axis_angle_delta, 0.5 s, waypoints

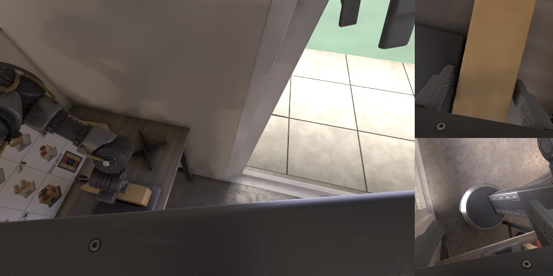R 331 -211 1358, -43 -20 -88, -89 25 38, 110. L 310 311 791, 10 31 -95, 95 -30 0, 74. Base. Camera 116 -4 1496, 47 -4 -88, -8 -100 0

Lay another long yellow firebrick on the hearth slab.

right position: -0.1 -0.1 0.0
left position: 3.7 2.1 6.8; rotation: 0.55 0.65 0.52 0.2; gripper: 8.3
base: 0.0 0.0 0.0
